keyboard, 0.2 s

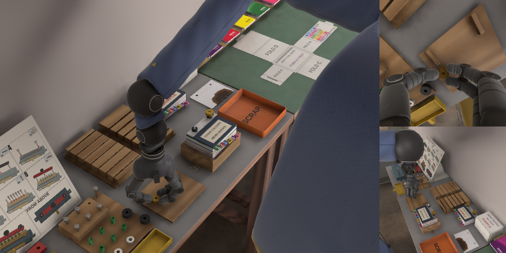R -91 1203 1017, 0 100 0, 97 0 23, 13, tips 0 -20 158, 15 17 161, -15 16 160. Base. Camera 2028, 0 67 74, 100 0 0

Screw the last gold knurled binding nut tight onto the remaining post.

> a1 r22 x13
